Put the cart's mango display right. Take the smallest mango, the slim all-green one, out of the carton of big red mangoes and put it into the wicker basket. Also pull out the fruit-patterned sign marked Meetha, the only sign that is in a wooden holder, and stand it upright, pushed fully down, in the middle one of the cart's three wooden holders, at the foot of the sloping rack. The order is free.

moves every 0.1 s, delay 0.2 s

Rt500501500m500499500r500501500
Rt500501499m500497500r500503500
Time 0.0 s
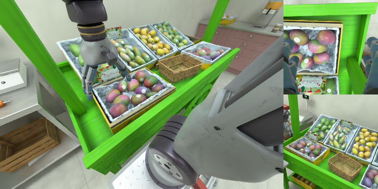C545 R469554323499600501423500436126t518427647i518574647m482573647r482427647e538467264

Rt500515505m500483505r500505501
Rt500527507m500483505r500505501
Rt500527506m500483504r500506501
Rt500531502m500482503r500505501
Rt500534497m500482502r500505500
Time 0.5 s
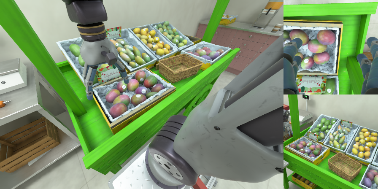C545 R469554323499600501423500436108t518450653i518574647m482557651r482432648e538467264

Rt500533494m500484501r500505500
Rt500532489m500489500r500505500
Rt500530484m500493499r500505500
Rt500528482m500495499r500505500
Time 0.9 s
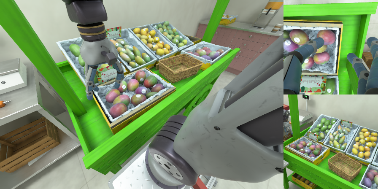C545 R469554323499600501423500436068t518490648i518574647m482539653r482439648e538467264

Rt500524478m500495498r500505499
Rt500521476m500495498r500505499
Rt500514480m500495498r500505499
Rm500495498r500506499 B500499500
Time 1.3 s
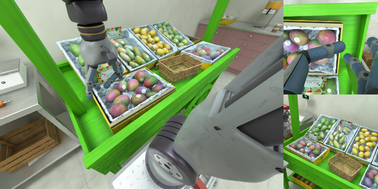C545 R469554323499600501423500436032t518526618i518574647m482531651r482446647e538467264

Rt500502495m500495498 B500493500
Rt500500498m500495498 B500482500
Rt500499495m500495498r500501500 B500468500
Rt500499497m500497498 B500455500
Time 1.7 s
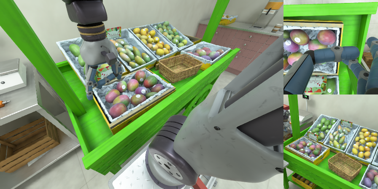C545 R469554323499600501423500436028t518530610i518574647m482525648r482451646e537467263

Rt500498498 B500445500
Rt500498498 B500438500
Rt500499497 B500433499
Rt500500496 B500430499
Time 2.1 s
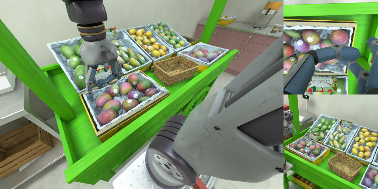C545 R469554323499600501423500436030t518528606i518574647m482523647r482451646e536467262

Rt500500495 B500430500
B500433500
B500439500
B500447500
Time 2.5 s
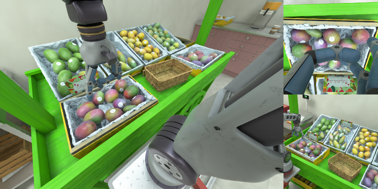C545 R469554323499600501423500436029t518528601i518574647m482523647r482451646e538467264

B500457500
Rt500500501 B500468500
B500481500
Rt500501501
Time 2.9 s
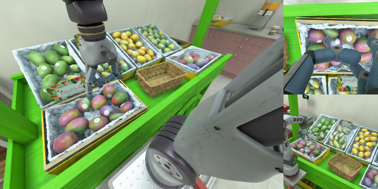C545 R469554323499600501423500436030t518528600i518574647m482523647r482451646e538467264

hold
Rt500499498
Rt500499497
hold
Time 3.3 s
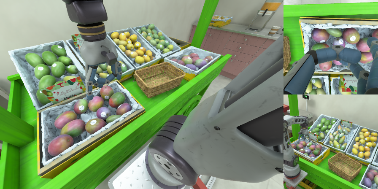C545 R469554323499600501423500436029t518529601i518574647m482523647r482451646e538467264

Rt500499499
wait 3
R499506504494494501500t500501501
R497513508488487501500
R495520514482479502500t500501501
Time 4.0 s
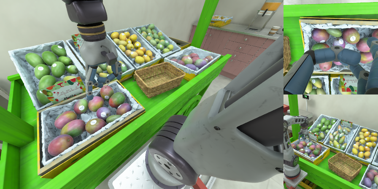C545 R469554323499600498425498434030t518527599i518574647m482523647r482451646e537467265

R494524515479475502500t500501501
R494528517476472503500t500501502
R493529516474470503500
R493528515474470503500t500500501
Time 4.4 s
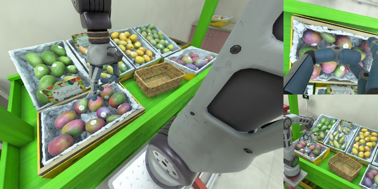C545 R467563328501596471449475417029t518529600i518574647m482523647r482451646e520465281

R492528513474470502500t500499498
R493526510476472503500t500499497
R492528508478475502500
R491533504487484502500t500499499
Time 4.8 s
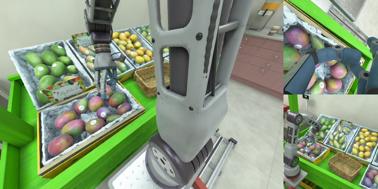C545 R465574333517580442486444418030t518528600i518574647m482523647r482451646e501472307

R489541502
R491539498
R492533497
R496518497
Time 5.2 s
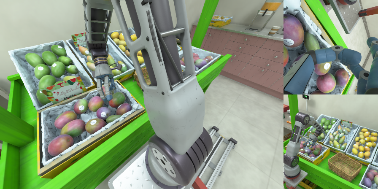C545 R461588334524573436498434425030t518527598i518574647m482523647r482451646e489480319

R498507499t500501501
R500501500500500500500
Rt500501502
hold
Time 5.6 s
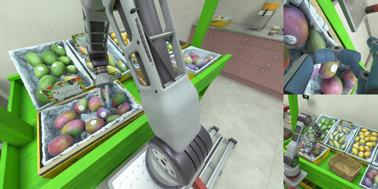C545 R460593333524573436498435424030t518528599i518574647m482523647r482451646e487482321

R500504499t500501502
R500511498t500500501
R501519496t500499498
R502525495t500499497
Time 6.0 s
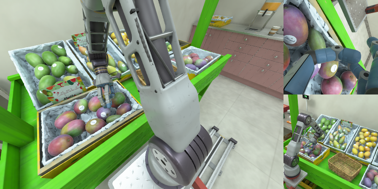C545 R460595333524573436498434424029t518529602i518574647m482523647r482451646e486483322

R502526494t500499497
R503524493
R504520491
R505518490
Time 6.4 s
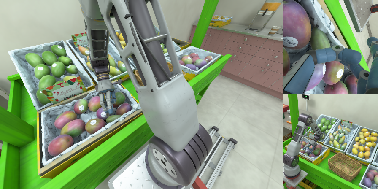C545 R460605330524573436498434425030t518528598i518574647m482523647r482451646e483486326

R505516491t500500501r500498500
R504513493r500496500
R503509495r500495499
R503508495t500501501r500494499
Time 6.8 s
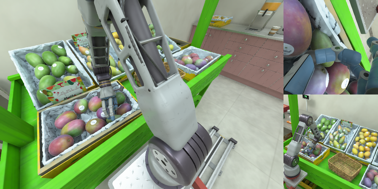C545 R462611327524573436498435424030t518528599i518574647m482523647r482452647e481488327

R502506496
Rt500501502r500500499
Rr500502500
Rr500505501
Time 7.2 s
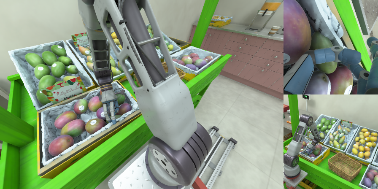C545 R463613325524573436498434424029t518528600i518574647m482523647r482448646e480489327

Rt500499498r500505501
Rt500499497r500502501
Rm500492501r500513500
Rt500499499m500485495r500513501
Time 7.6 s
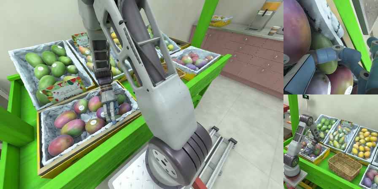C545 R463613325524573436498434425030t518528599i518574647m482523647r482452647e480489327

Rm500485495r500503500
Rm500485495r500515500
Rm500485494r500514500
Rm500485494
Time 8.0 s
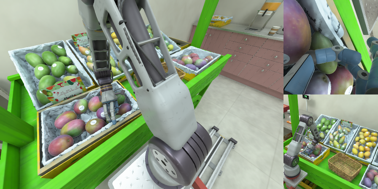C545 R463613325524573436498434425031t518527598i518574647m482516646r482453647e480489327

Rt500501501
hold
Rt500501502
hold
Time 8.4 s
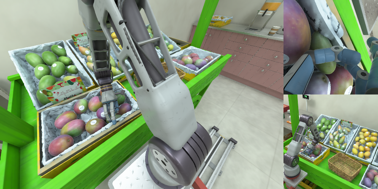C545 R463613325524573436498434425030t518528599i518574647m482515645r482454648e480489327

hold
R501499500499499503500
R501499500498499506500
R501498500497498507500
R501498501497497506500
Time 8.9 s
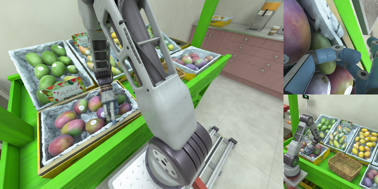C545 R463613325523573436500434425030t518528600i518574647m482514645r482454648e481488327

R501497501497496505500
R500496501497495503500
R499496501498494499500
R498496501498492496500
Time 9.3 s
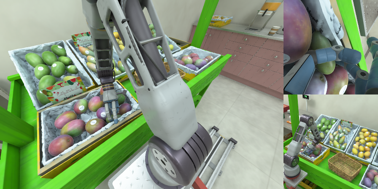C545 R463612325520572433510431428029t518528600i518574647m482514645r482453648e482488328

R498496502498492494500
R498495502499493494500
R498495502500493493500
R498494502499493493500
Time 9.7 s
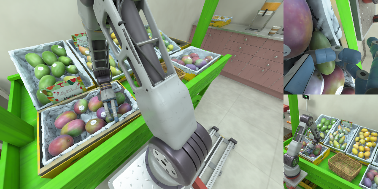C545 R463610326532568434512429431029t518528600i518574647m482513644r482453648e478490328

R498494502499493493500
R499493502499493494500t500500501
R498492502500494495500
R498491502500495495500t500499498
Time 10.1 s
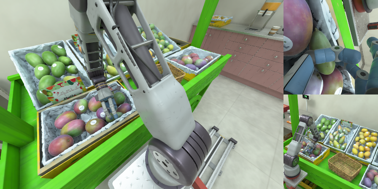C545 R463608327544564437511427433030t518528601i518574647m482513644r482453648e474492327

R499488501500496495500t500499497
R499487502500497496500
R500485501500498497500
R500484501500499498500
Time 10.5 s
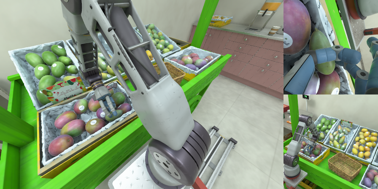C545 R462603328552561440510426433030t518527598i518574647m482513644r482453648e472492325

R500482501
R500483501500500499500
R500490500
R500496500
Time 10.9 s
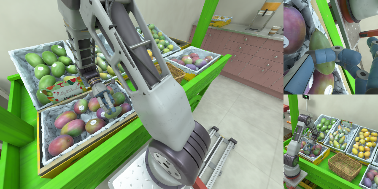C545 R463597328553560441509426433030t518527598i518574647m482513644r482453648e474489323

hold
hold
R503491503501502500500
R508480507503504501500
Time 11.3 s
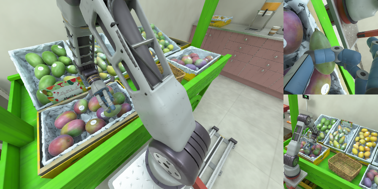C545 R463596328554560441509426433030t518527598i518574647m482513644r482453648e475489322

R513470513504507502500
R517468518505508502500
R522472527505510501500
R526479534506511501500
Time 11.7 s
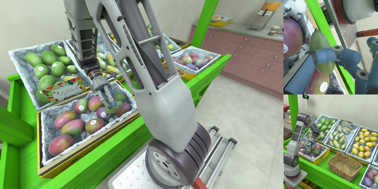C545 R467586332548564440505430429031t518527598i518574647m482513644r482453648e484483320

R531490544507512502500
R535496550508513502500
R536501556508513502500
R537502556508513502500
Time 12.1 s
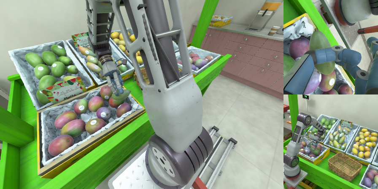C545 R479581349535571439494437423030t518527598i518574647m482513644r482453648e495480323

R537503556508512502500
R538503557508513502500
R537503557508513502500
R537503557508513502500
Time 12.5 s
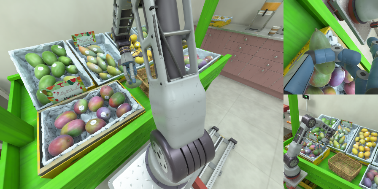C545 R492581368524577441483444419030t518527598i518574647m482513644r482453648e505483333

R537502556508512502500
R537503557508513502500
R537505556509514502500
R535510554509514502500
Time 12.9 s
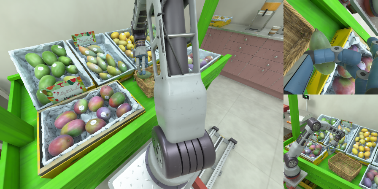C545 R508582394509584447467452419031t518527598i518574647m482513644r482453648e514490344

R531520546508512502500
R524532538506509501500
R515543525
R508550514
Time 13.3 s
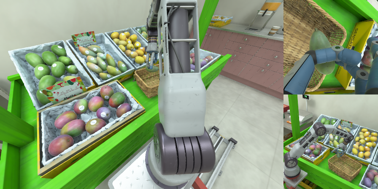C545 R520588411499589454456459421030t518527598i518574647m482513644r482453648e523499355

R503553505
R500550501
R499543499
R499535499
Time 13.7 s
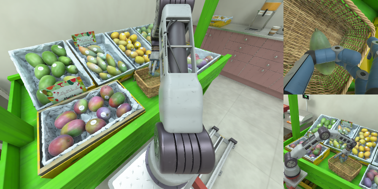C545 R523607417498590455454460421030t518527598i518574647m482513644r482453648e524509363

R500526500
R500519500
R500515500
R500513500
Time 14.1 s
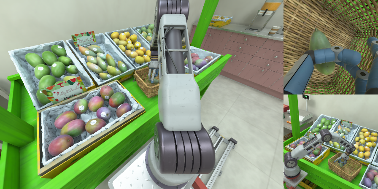C545 R523622417498590456454460421030t518527598i518574647m482513644r482453648e524515366

R500508500
hold
hold
hold
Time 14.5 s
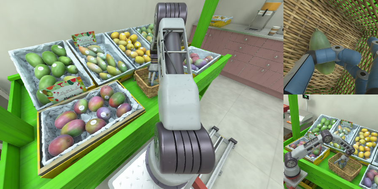C545 R523625417498590456454460421031t518527598i518574647m482513644r482453648e524516367

Rm500508500r500490500
Rm500513502r500487499
Rm500515503r500484498
Rm500516503r500488498
Rt500500501m500516502r500492499
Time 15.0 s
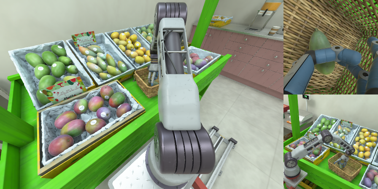C545 R523625417498590456454460421030t518527598i518574647m482523646r482442648e524516367

Rm500515501r500495500
Rt500501501m500514500r500496500
Rt500501502m500513499r500496500
Rm500511498
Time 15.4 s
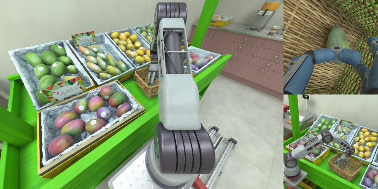C545 R523625417498590456454460421030t518528599i518574647m482543648r482433647e524516367

Rt500501503m500507499
Rt500501503m500503499
Rt500501504
hold
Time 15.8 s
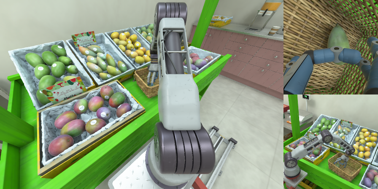C545 R523625417498590456454460421028t518530604i518574647m482551646r482430647e524516367

R500492500t500466538i500497500m500497500r500503500
R500477500t500452542i500493500m500493500r500507500
R500460500i500490500m500490500r500510500
R500448501i500490500m500488500r500511500
R499443501i500490499m500488500r500511499
R498441500i500489500m500488501r500511500
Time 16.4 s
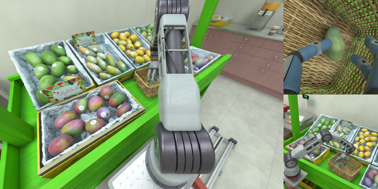C545 R523614417498590456454460421064t518485645i518565647m482544646r482439647e524509363

R492443498i500489500m500488500r500511500
R483445494i500489500m500488500r500511500
R471454490501508498500i500489500m500488500r500512500
R459463485504523495500i500489500m500493500r500512500
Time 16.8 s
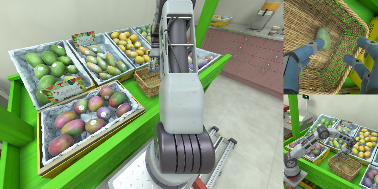C545 R520588416498590456454461421053t518482646i518551647m482528647r482453647e522500355

R448474481506533492500i500488500m500495500r500512500
R439482477506536492500i500488500m500496500r500512500
R433488476506535492500i500488500r500512500
R432489474506534492500i500488500r500512500
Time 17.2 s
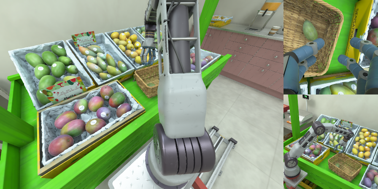C545 R500577409492593465424471441040t518482646i518537647m482520647r482467647e516489343

R431489474506533492500i500488500r500511500
R432489474506534492500i500488500r500505500
R431490475506534492500i500494500r500505500
R431489475506534492500i500495500
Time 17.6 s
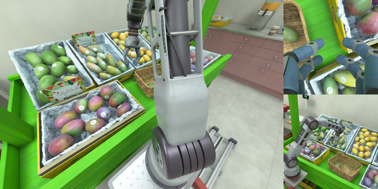C545 R473573399489597478403485481026t518482646i518524647m482518647r482480647e507481329

R431490475506533493500t500503499i500496498m500495498r500505498
R431490474507534493500t500501500i500498500m500500499r500501500
R432491474507536492500i500499500m500501500
R433493474507538491500t500499501
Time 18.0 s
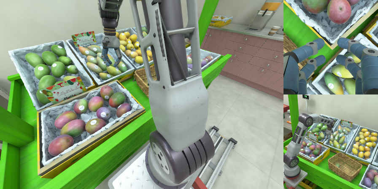C545 R448569391492599489402494520020t518483646i518518646m482516646r482483646e497478320

R436497474506533493500
R438501473503522496500
R441505472501513499500
R442510471500509500500
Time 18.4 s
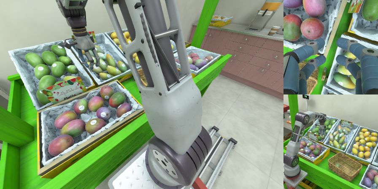C545 R419567379500600500423500564020t518482647i518518647m482518646r482482647e483481316

R446512471500509501500
R450513474500508501500
R458511477500507501500
R466509481500506501500
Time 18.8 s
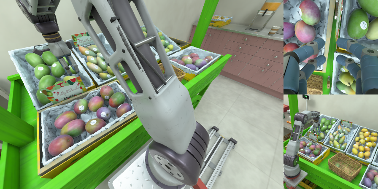C545 R399570369501600500431500572020t518482647i518518647m482518646r482482647e471487315

R478506487500504501500
R489503494500502500500
hold
R500500501
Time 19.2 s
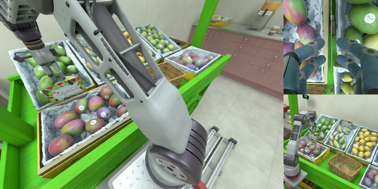C545 R387573363500600500436500577020t518482647i518518647m482518646r482482647e464491314

hold
hold
hold
R501510500t500504500i500497500m500497500r500503500
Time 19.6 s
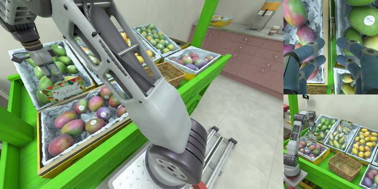C545 R387574363500600500436500577020t518482647i518518647m482518646r482482647e464492314

R501521500t500506500i500495500m500495500r500505500
R500530500t500506500
R500531500t500506500i500495500m500495500r500505500
R500527500t500506500i500495500m500495500r500505500
R501520500t500506500i500495500m500495500r500505500
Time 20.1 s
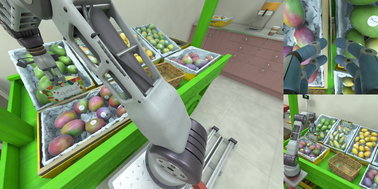C545 R387584363500600500436500577009t518489647i518514647m482513646r482487647e462494315

R501511500t500505500i500495500m500495500r500505500
Ri500495500m500495500r500505500
Ri500499500m500495500r500505500
Rt500504498i500495498m500497498r500503498
